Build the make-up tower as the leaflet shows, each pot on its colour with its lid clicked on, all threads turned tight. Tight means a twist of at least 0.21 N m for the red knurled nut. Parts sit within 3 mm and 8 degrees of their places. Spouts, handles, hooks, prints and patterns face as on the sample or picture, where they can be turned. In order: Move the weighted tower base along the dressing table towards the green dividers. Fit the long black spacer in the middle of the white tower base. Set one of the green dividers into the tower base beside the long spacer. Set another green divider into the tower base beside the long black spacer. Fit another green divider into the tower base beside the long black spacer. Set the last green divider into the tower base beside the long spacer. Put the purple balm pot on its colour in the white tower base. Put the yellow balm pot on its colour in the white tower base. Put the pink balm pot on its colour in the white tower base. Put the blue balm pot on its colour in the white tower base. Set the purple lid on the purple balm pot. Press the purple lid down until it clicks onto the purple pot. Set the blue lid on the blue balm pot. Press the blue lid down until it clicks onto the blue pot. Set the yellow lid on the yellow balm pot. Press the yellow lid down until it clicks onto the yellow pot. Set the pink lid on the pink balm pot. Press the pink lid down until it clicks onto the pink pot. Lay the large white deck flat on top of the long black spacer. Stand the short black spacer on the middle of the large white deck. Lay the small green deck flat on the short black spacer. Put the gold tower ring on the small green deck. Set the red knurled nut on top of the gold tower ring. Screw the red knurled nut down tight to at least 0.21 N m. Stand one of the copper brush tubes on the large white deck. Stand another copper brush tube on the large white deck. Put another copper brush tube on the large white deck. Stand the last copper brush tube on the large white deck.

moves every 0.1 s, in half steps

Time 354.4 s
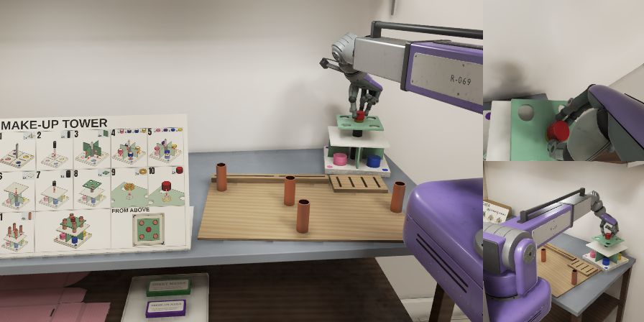C523 R590592558500600499577501564029t516524622i525568623m506569623r492528565l483531556e579541512

R502498498502382502500t500500499i500502500r500500503l500499504
R502498498502384502500t499501500i499501500r499502509l500500508
R502498500502382502500l500500507
R504496499502382502500t499501500l500502509
R504496499502382502500r500501503
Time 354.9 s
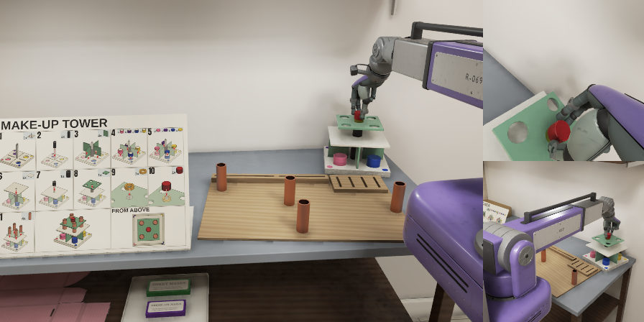C523 R590592558501600499486501599031t515524622i524571623m506570623r491530573l483530563e602541507

R502496500500382502500r500501503l500501505
R500498500501382504500r500501503
R500498500501382504500t500504500i500494500m500497500l500501504
R502498498498382502500t500505500i500493500m500496500
R502496500498408502500t500502500i500492499m500496500
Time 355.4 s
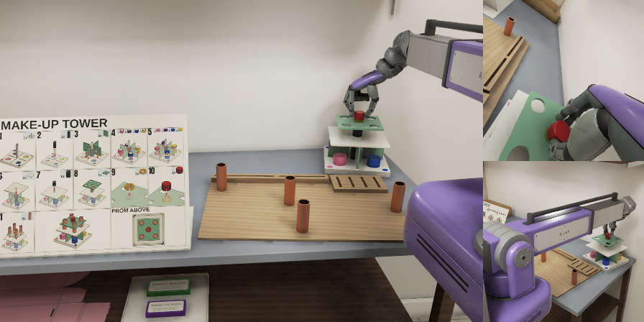C523 R590592557501600501405501530026t515526622i524566623m506568623r491531578l482532570e616541527

R502496500498450502500t500499500i500492499m500495500
Rt500505498i500496499m500499499l500501500
Rt500512497i499495499m500498499r500499496l500500498
Rt501517495i498493499m500496498l501499496
Ri498492498m500495498r500499496
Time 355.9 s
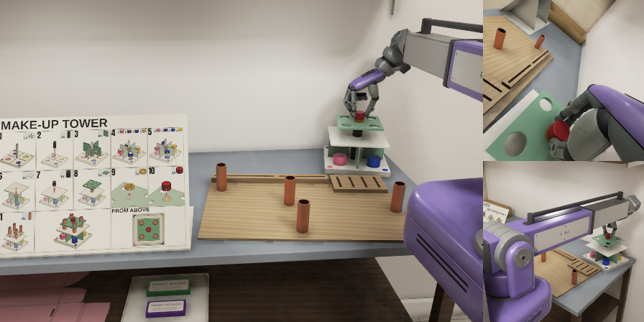C523 R590592558500600500400500509023t515528622i524565623m506566623r491531576l482532568e617541533

R500496498500504500500i499491498m500494498r500499496l502500496
R500496498500516500500t501514496i499490498r500499496l502500496
R500498500500554500500r500499496
R500498500500592500500r500499496l501499496
R502498498502612500500
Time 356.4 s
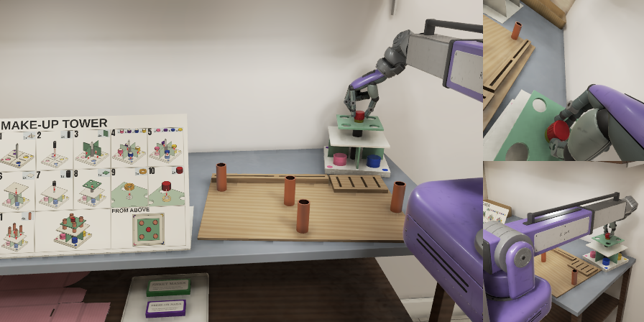C523 R590592558500600499406500534022t515528622i525564623m506565622r492530572l484531563e616541524

R502498500502616500500i498492498r500499496l500499496
R502498500502616500500
R502498498502616500500t504515495r500499496l500500498
R502498498502616498500r500500496l500501498
R502498498502616498500
